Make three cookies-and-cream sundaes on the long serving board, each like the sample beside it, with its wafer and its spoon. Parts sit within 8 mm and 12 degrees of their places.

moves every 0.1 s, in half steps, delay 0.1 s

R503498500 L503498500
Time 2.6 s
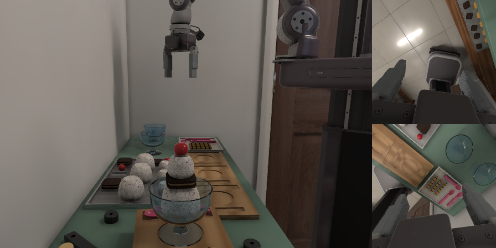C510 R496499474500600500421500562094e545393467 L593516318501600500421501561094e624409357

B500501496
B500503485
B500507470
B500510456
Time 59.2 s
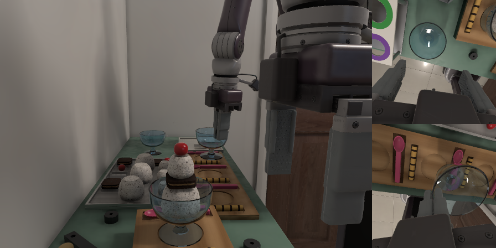C510 R524539418496600509459491591006e547418436 L530527312500600500487500599094e556411340

R503496388
R501496408
R499496428
R498498441499500501500
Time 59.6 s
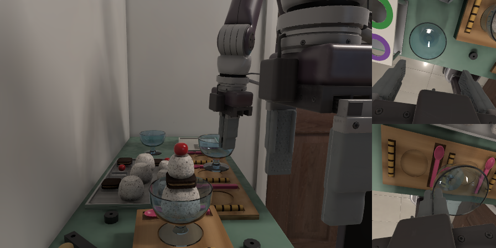C510 R524538397497600508459491591006e551424425 L530527311500600500487500599094e556411340

R495506432
R494514418
R495524429
R498530455
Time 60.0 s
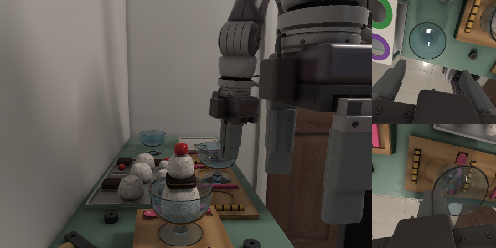C510 R523540382496600508459491591006e552432418 L530527312500600500487500599094e556411340

R501520482
hold
hold
R502498504
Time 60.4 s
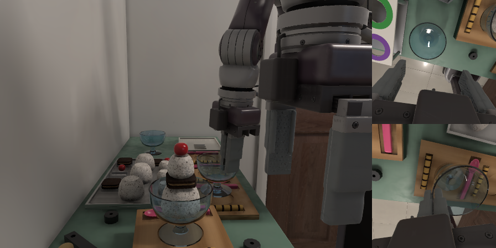C510 R523544378496600508459492591006e552438415 L530527312500600500487500599094e556411341

hold
hold
hold
R502498504 L502496504
hold
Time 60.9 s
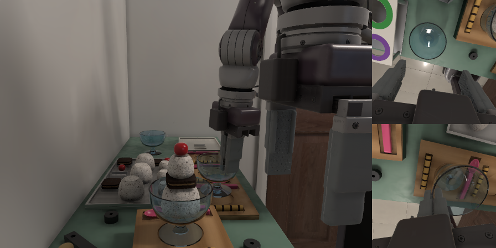C510 R523544378496600508459491591006e552438415 L530527311500600501487499599094e556411340

L502498504
hold
R501496501
R503504503
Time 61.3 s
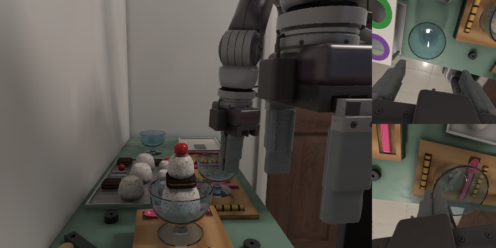C510 R523544378496600508459491591006e551438415 L530527312500600501487499599094e556411341

R504516501
R507522501
R504514501
R501506501499500501500
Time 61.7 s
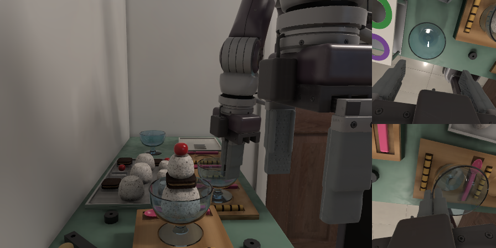C510 R523548378496600508459491591006e551441414 L530527312500600501487499599094e556411341

R501502501
R503502503500500500511
hold
hold
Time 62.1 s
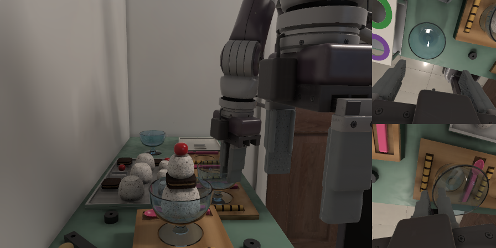C510 R523549378496600507459492591017e551441414 L530527312500600501487499599094e556411341

hold
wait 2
R501476501
R499458507
R487454532
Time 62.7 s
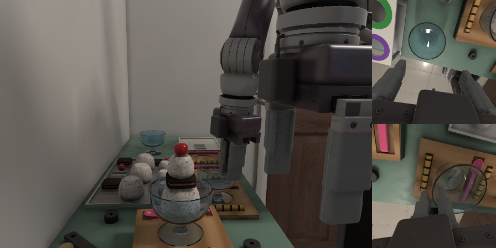C510 R523546378496600507459492591017e551441414 L530527312500600501487499599094e556411341

R471464563499500499500
R458478589497500497500
R450490604496500499505
R447498609496500499500
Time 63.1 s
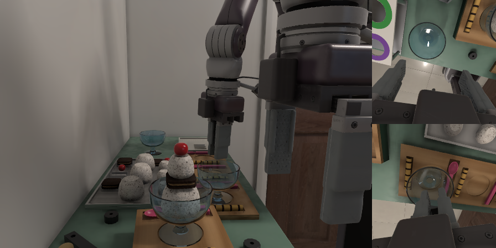C510 R518540388497600506458493591017e548431421 L530527312500600501487499599094e556411341

R447500609
R447500609497500497500
R447500609497500497500
R446502611497500497500
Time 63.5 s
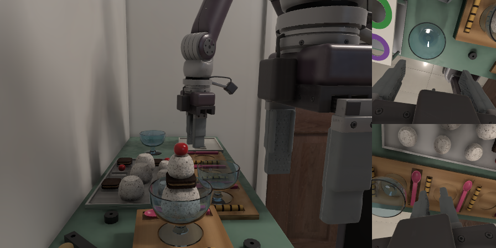C510 R505540414499600502458498591022e539426435 L530527312500600501487499599094e556411341

R448502612496500499500
R447502609496500499500
R446500611496500499500
R445500610
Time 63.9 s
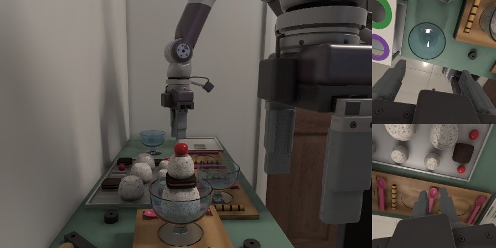C510 R494541436500600498458502591022e531426450 L530527312500600501487499599094e556411341

R446502611497500497500
R447504609497500497500
R446502611496500499500
R445500610497500500500
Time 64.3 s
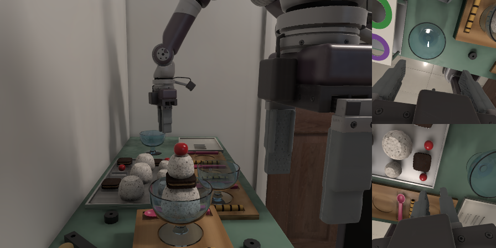C510 R483541459502600495458505591022e524428465 L530527312500600501487499599094e556411340

R446502608497500500500
R449502605499500499500
R451502599499502499500
R462500579
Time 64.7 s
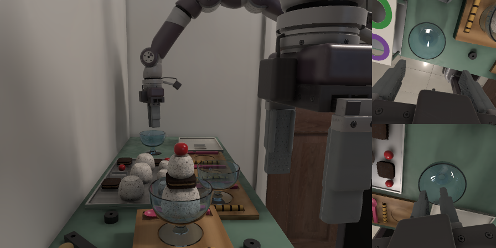C510 R473542478503600493458508590022e519434480 L530527312500600501487499599094e556411340

R474500555
R488500527
R497500509
hold
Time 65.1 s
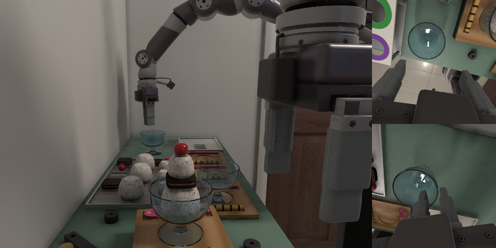C510 R467542490504600492459508591022e517439487 L530527312500600500487500599094e556411340

hold
R501514501
R500530503
R500538503
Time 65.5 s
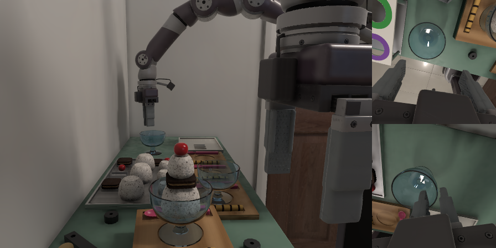C510 R467544490503600493459508591022e517440487 L530527312500600501487499599094e556411340

R500534503
R501524501
R503512500
hold
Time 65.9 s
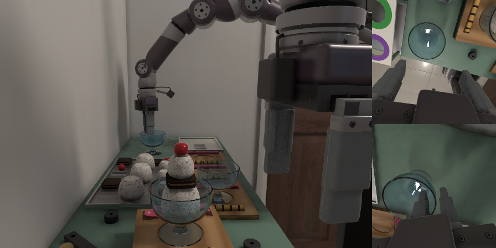C510 R467551490503600493459508591022e516446487 L530527312500600500487500599094e556411340

hold
R501498501499500501478
hold
hold
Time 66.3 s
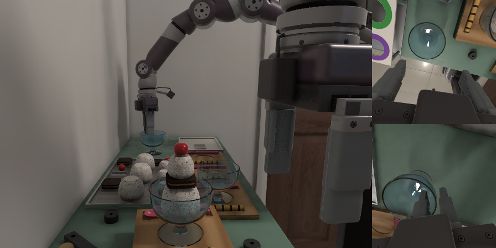C510 R467551490503600492459508591007e516446487 L530527312500600501487499599094e556411340

hold
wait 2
R504478498
R510458493
R529448469
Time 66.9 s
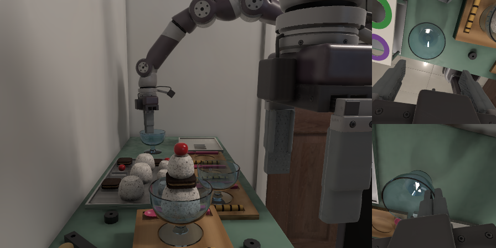C510 R467548490502600492459508591006e516445487 L530527312500600500487500599094e556411340

R552450441
R568462418
R574476408
R579490407
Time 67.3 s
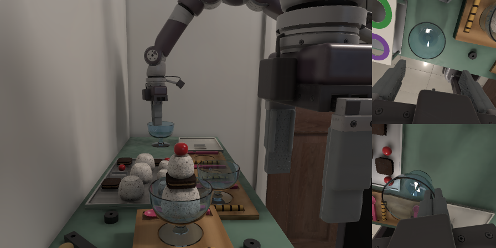C510 R478540477502600493459507591006e521431481 L530527312500600500487500599094e556411340

R579492407
R579494407
R579494407
R580494408
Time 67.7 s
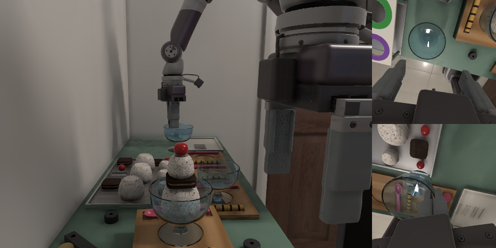C510 R491539460502600493459507591006e527423469 L530527312500600501487500599094e556411340

R579496409
R575504411
R568514418
R549522442
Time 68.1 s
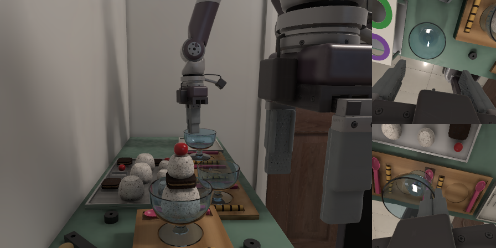C510 R506539441502600493459507591006e534419456 L530527312500600501487499599094e556411340

R530526468
R515518487
hold
hold
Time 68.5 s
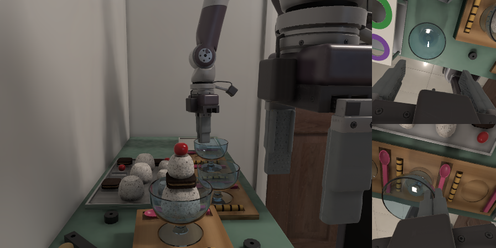C510 R513544432503600492459508591006e536423449 L530527312500600501487499599094e556411341

R501498501
R501500501
R501512501
R500524503499500499500
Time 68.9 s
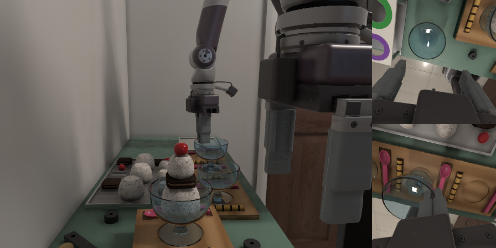C510 R513544432503600492459508591006e536423449 L530527312500600501487499599094e556411341

R500522503
R500512503
R503504503500500500500
R503504503500500500511
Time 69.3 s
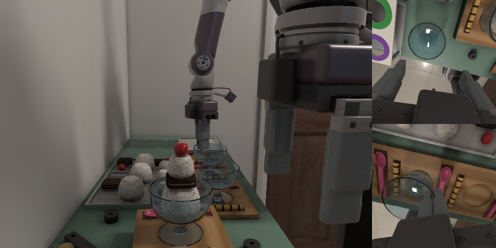C510 R513549432503600492459509591006e534427448 L530527312500600501487499599094e556411341

hold
hold
hold
R501498501
hold
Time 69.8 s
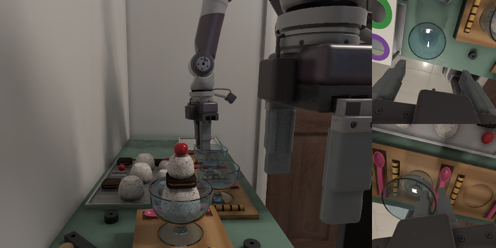C510 R513549432504600492459509591017e534427448 L530527312500600501487499599094e556411340

hold
R501478501 L493512510497508500475
R502460507500500500503 L484530518493520499460
R504450531 L479554519489536500460
R508452562501500501506 L484570515486544501465
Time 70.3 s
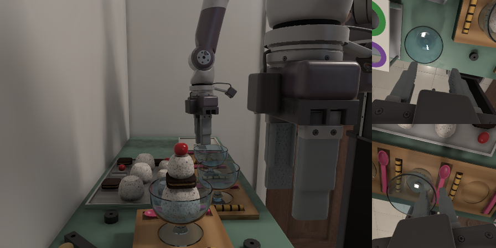C510 R513544433503600492459509591020e535424449 L528531314500600498496503600047e554413341

R509460590503502500500 L489566509489534500500
R512468607504504501505 L496550504493516502500
R514474617504504501500 L501526501
R516478618504506501500
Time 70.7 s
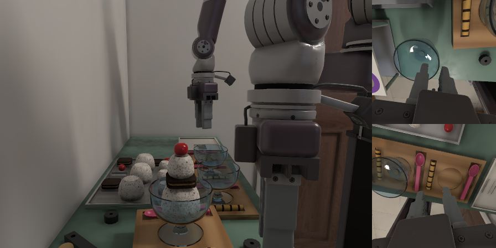C510 R514537449502600493460507591031e538415460 L526543315499600492516508598021e548422340

R513478621507506501500
R514480620507504501500
R513480618507504501500
R513480618507506501500
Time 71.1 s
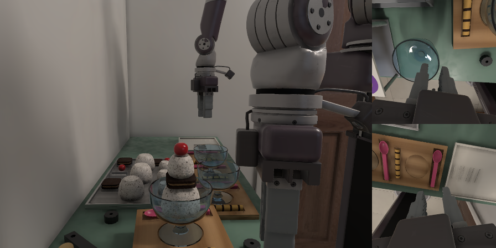C510 R517532476501600496463504593031e540410476 L526545315499600491516509598021e547423340

R513480616
R512482607504504501500
R512486584
R508490559
